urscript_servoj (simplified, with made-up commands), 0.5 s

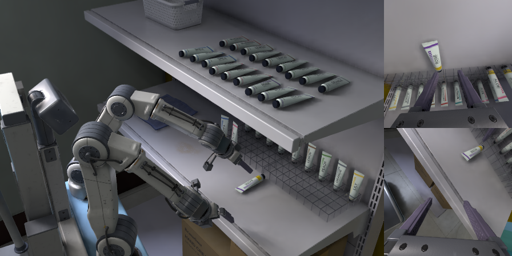R joints 29 -11 146 57 36 44, 593 -224 890, 55 25 -80, 77 -52 36, 80. L joints -38 25 90 -42 45 73, 786 -67 938, 63 11 -77, -17 99 0, 48. Torso joints 534. Camera 95 -1056 1862, 37 76 -54, 90 -44 0
right: servoj([0.5080, -0.1885, 2.5395, 0.9934, 0.6202, 0.7668])
right: rq_move(0)
left: servoj([-0.6670, 0.4356, 1.5726, -0.7385, 0.7788, 1.2799])
left: rq_move(102)
set_torso([0.534])

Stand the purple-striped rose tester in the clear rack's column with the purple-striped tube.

right: servoj([0.5084, -0.1879, 2.5391, 0.9936, 0.6211, 0.7662])
left: servoj([-0.7110, 0.5132, 1.4488, -0.6776, 0.8420, 1.2474])
